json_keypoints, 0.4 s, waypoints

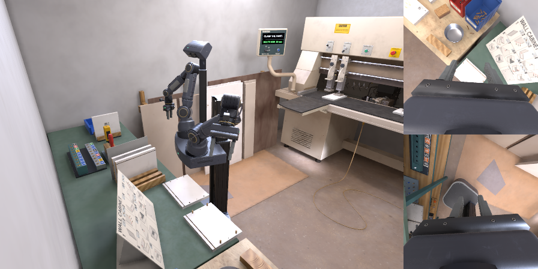R 151 -418 156, 0 0 -100, -71 -71 0, 34. L 131 794 444, 34 44 -83, 83 -55 5, 66. Base. Camera 441 1593 946, -25 -87 -43, -96 28 -1
{"right": {"points": [150.4, -418.0, 275.9, 170.0, -398.9, 155.9, 131.8, -437.1, 155.8]}, "left": {"points": [90.4, 742.1, 544.1, 167.3, 770.7, 446.5, 95.3, 818.0, 441.8]}, "base": [0.0, 0.0, 0.000]}

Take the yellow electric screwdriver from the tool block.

{"right": {"points": [150.4, -418.2, 275.8, 170.0, -399.1, 155.9, 131.9, -437.2, 155.7]}, "left": {"points": [145.4, 658.1, 649.0, 234.9, 699.8, 568.4, 160.1, 739.4, 551.8]}, "base": [0.0, 0.1, 0.000]}
